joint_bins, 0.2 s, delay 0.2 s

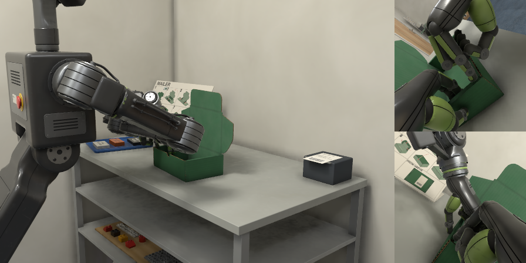R joints 61 7 -98 114 -8 -92 94, 416 119 81, 47 21 -86, 84 18 51, 0, tips 21 44 80, 17 50 125, 6 43 74, -10 41 67, -22 39 60. L joints 59 47 -68 91 106 -58 -65, 478 128 47, 12 -15 -98, 6 99 -15, 5, tips 15 -39 122, 23 -59 125, 6 -59 124, -10 -43 56, -22 -42 51. Torso joints 429. Base. Camera -295 -1203 442, 55 81 -20, 83 -56 0

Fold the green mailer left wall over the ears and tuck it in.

128 128 128 128 128 128 128 0 128 128 128 128 128 128 128 128 128 128 128 128 128 128 128 128 128 128 128 128 128 128 1 128 128 129 129 127 129 129 127 129 128 128 128 128 128 128 128 128 128 128
